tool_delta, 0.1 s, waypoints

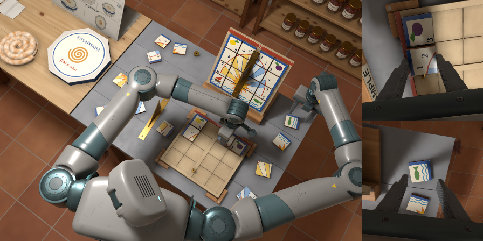R 497 1311 562, 0 100 0, 83 0 -56, 60. L 199 1352 480, 0 100 0, -56 0 -83, 57. Base. Camera 1407, 1 93 38, 100 -1 0

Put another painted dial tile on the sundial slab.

R500498500500500501500 L498500500500499500490 B500500500
